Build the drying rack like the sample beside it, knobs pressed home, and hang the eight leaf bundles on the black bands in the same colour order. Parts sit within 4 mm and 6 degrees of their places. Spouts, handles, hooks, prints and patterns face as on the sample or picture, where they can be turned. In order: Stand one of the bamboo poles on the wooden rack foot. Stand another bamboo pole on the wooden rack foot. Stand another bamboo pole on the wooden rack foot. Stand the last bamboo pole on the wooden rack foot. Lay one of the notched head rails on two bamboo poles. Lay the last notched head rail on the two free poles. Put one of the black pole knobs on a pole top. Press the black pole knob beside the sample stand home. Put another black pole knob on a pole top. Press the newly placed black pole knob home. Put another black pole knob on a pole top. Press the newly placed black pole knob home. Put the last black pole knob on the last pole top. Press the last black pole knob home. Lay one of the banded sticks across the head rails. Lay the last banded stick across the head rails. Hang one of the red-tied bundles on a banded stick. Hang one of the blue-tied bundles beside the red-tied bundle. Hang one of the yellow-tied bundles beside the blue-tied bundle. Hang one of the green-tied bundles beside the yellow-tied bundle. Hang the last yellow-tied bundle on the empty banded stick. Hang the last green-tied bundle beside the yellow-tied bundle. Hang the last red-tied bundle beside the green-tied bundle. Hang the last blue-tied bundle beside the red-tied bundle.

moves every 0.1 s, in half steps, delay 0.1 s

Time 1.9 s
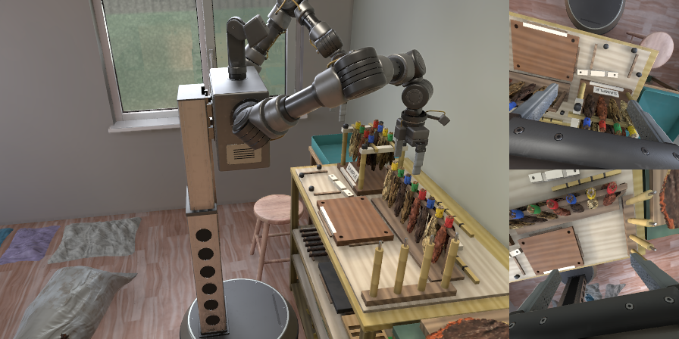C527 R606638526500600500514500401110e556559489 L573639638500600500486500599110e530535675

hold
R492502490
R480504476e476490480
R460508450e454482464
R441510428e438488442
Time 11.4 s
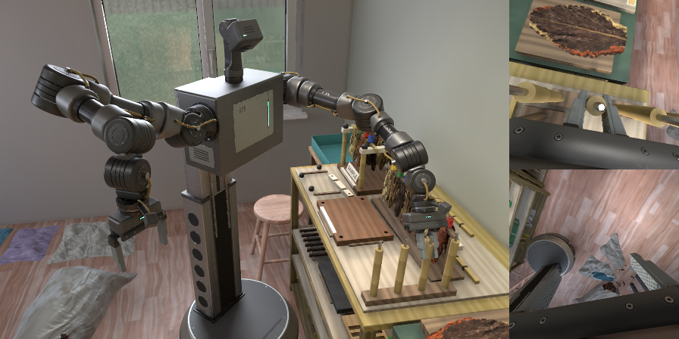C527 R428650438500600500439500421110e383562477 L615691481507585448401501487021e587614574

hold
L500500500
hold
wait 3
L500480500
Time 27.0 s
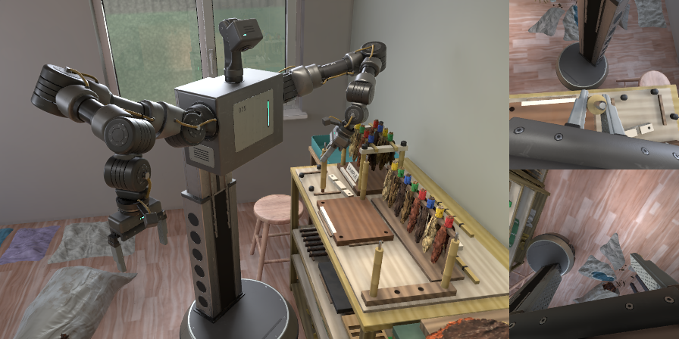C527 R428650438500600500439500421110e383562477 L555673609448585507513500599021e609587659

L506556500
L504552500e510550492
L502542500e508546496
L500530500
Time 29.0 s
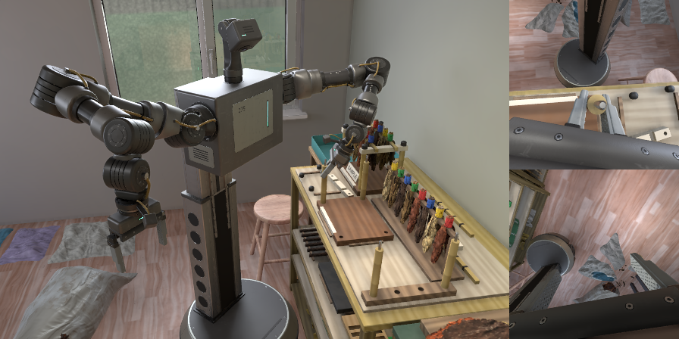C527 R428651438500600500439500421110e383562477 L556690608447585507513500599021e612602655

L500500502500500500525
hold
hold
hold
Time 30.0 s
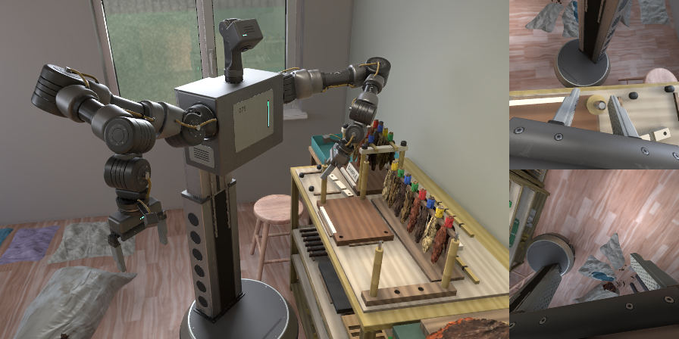C527 R428650438500600500439500421110e383562477 L556690608447585507513500599046e612602656

L500436500e490452514
L500416500
L500404500
L498406500
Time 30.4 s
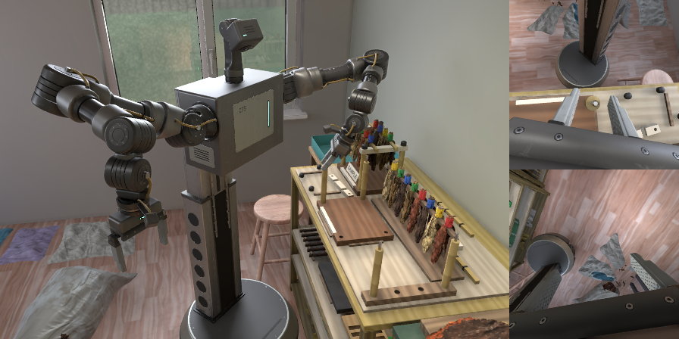C527 R428650438500600500439500421110e383562477 L557678608447585507513500599046e610593659

L498428502
L500452500
L500478500
L500492500
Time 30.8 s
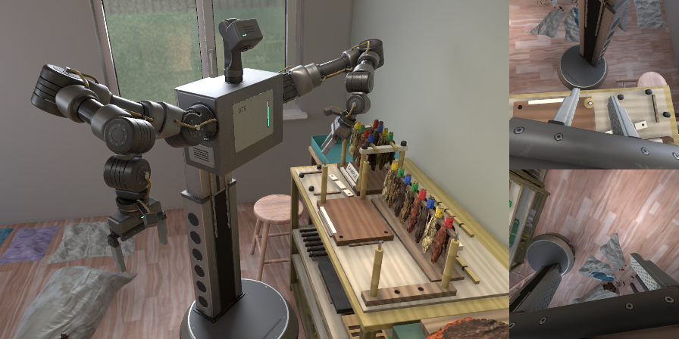C527 R428650438500600500439500421110e383562477 L556662608447585507513500599046e607585664

hold
L500500500
hold
B500500495
B500500482
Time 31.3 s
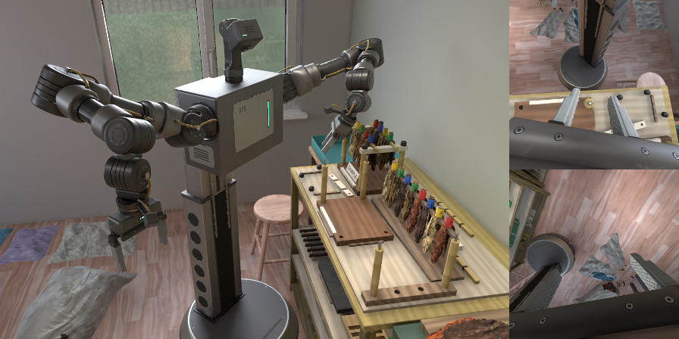C527 R428650438500600500439500421110e383562477 L556661608447585507513500599046e607584664

R498500500 B500500463
L498500498 B500500448
R494502500 B500500440
B500500442
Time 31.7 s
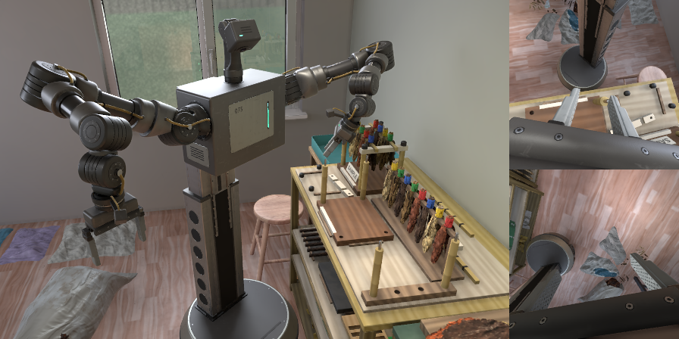C527 R409650444500600500430500428110e372562486 L557662597448584513525500597046e612584650

L500500500 B500500449
B500500464
R504498500 B500500482
R504498500
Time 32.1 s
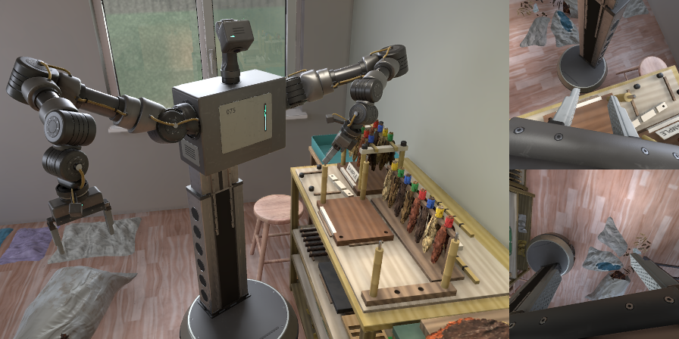C527 R388650453500600500421500438110e356562502 L556662585451585520538500593046e618584627

R504498500 L502500502
hold
R500500500
hold
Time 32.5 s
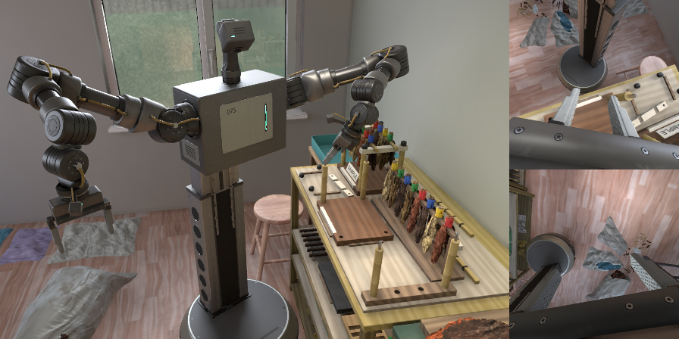C527 R389650453500600500421500438110e355562502 L556662585450585520538500593046e618584626

hold
hold
L514500480500484500500
L530500454500464500500
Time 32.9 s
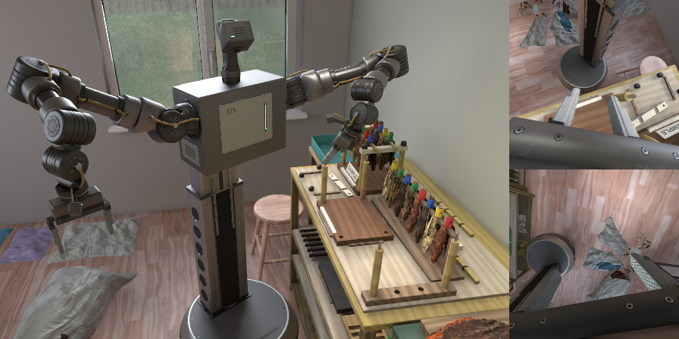C527 R389650453500600500421500438110e355562502 L556662585450585520537500593046e618584626

L551500424500442500500
L567502399500424500500
L579502385500412500500e504520522
L583500381500408500500e502514510
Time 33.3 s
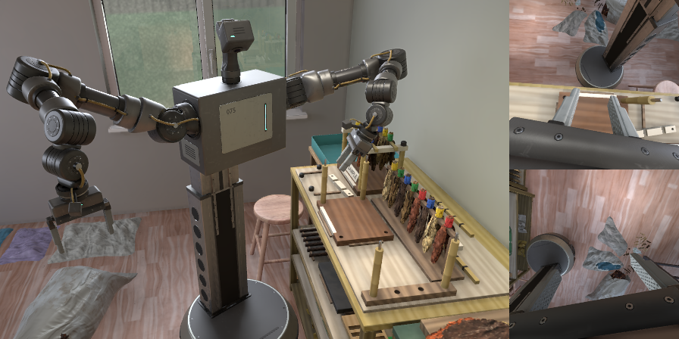C527 R389650453500600500421500438110e355562502 L567662568446584496492499600046e619588631

L585500379500406498500e502510496
L585500381500408498500
L589500379498408498500
L591500381498406498500
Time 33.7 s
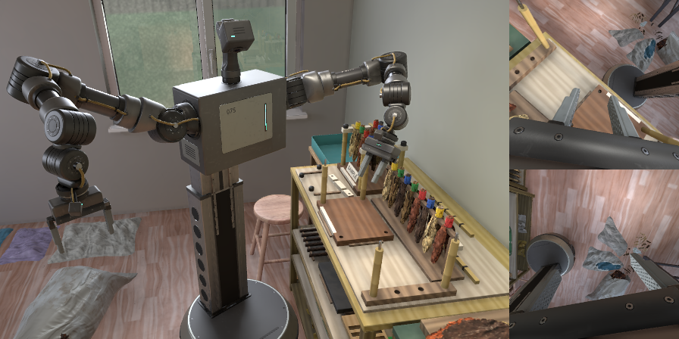C527 R389650453500600500421500438110e355562502 L585662543460585465433499574046e620591630

L593500383498406498500e500498444
L593500385498406498500e495494426
L593502387500406498500e489490406
L591502389500408498500e481490390
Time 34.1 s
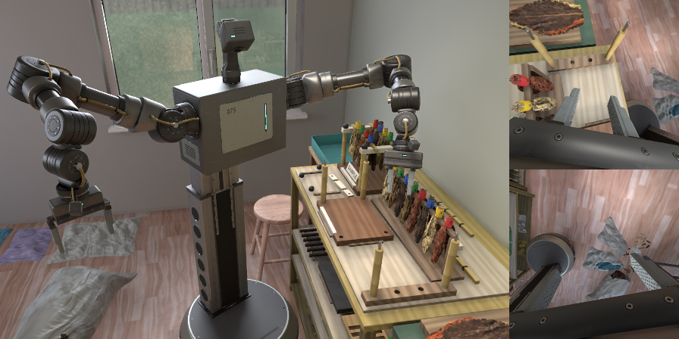C527 R389650453500600500421500438110e355562502 L605662520490585448401499516046e620591618

L591504391500408498500e469492372
L591506395500408498500
L587508399500410498500
L581512407500416496500
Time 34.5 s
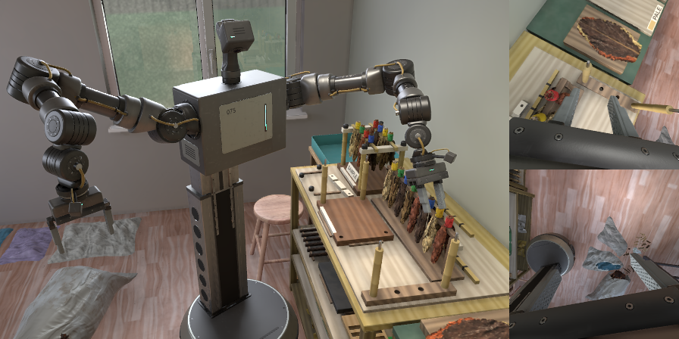C527 R389650453500600500421500438110e355562502 L624663498523586454412499453046e614590593

L559518430500434496500
L538520454498456496500
L520512478498478498500
L508504494500492498500
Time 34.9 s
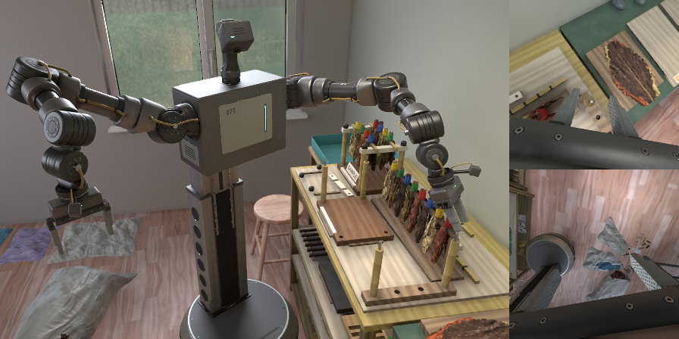C527 R389651452500600500421500438110e355562502 L636667485541585468439500421046e602595568

hold
hold
hold
hold
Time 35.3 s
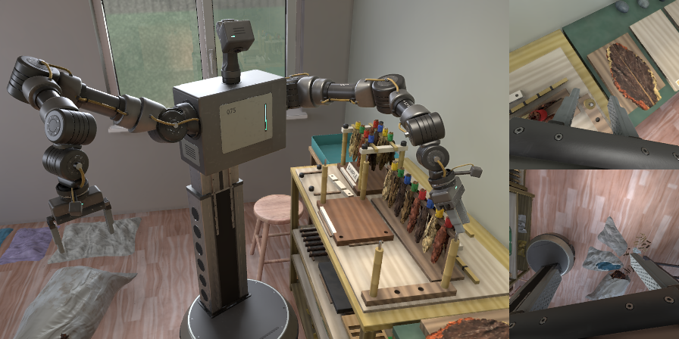C527 R389650453500600500421500438110e355562502 L636667485542585468440500420046e600596566

L498518500
L498538502
L498562504
L498572502498500500500
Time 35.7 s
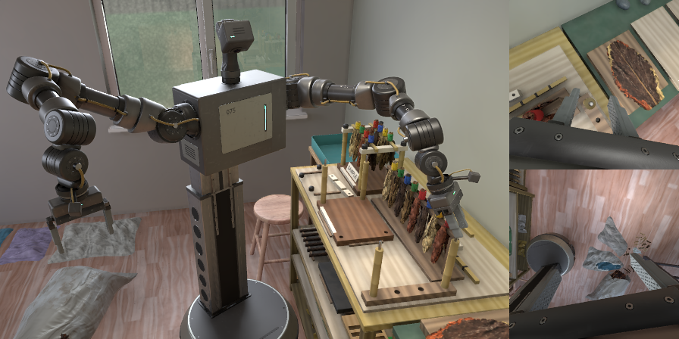C527 R389650453500600500421500438110e355562502 L636672485542585468440500420046e600598565

L498576500
L500570500
L500552500
L500534500
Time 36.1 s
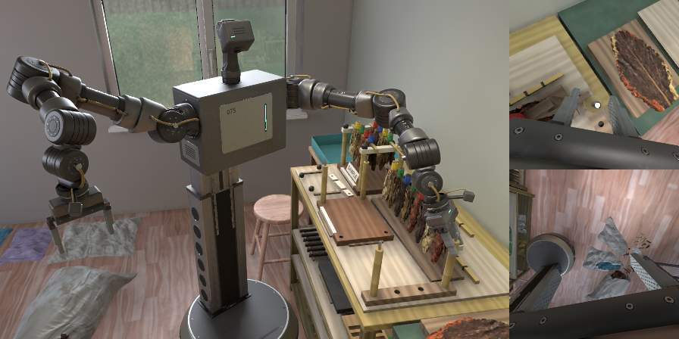C527 R389650453500600500421500438110e355562502 L636688485542585468440500420046e601607565

L500518500
hold
hold
L500498500500500500460
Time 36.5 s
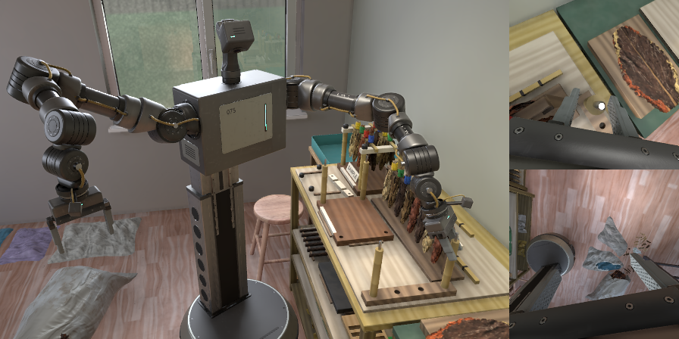C527 R389650453500600500421500438110e355562502 L636691485542585468440500420046e600611564

L500498500500500500460
L500500500500500500460
L500500500500500500460
L500500500500500500471
hold
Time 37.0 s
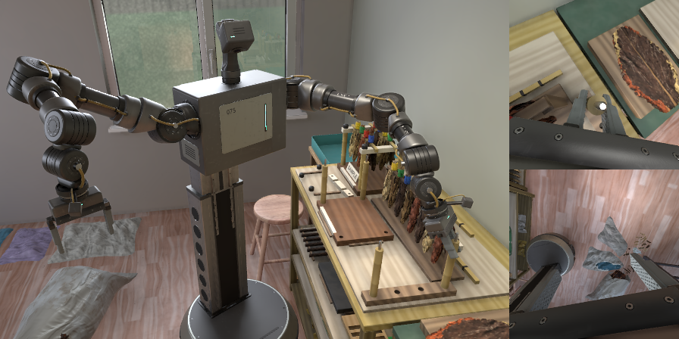C527 R389650453500600500421500438110e355562502 L636691485542585468440500420021e600611564

hold
hold
L500480500
L500458500
L500430502e502450504
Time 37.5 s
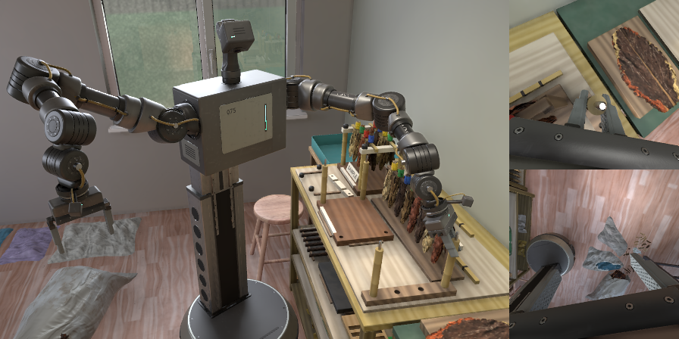C527 R389650453500600500421500438110e355562502 L636688485542585468440500420020e600610564

L500412502
L498392504
L498380508500502500500
L492380524500506500500
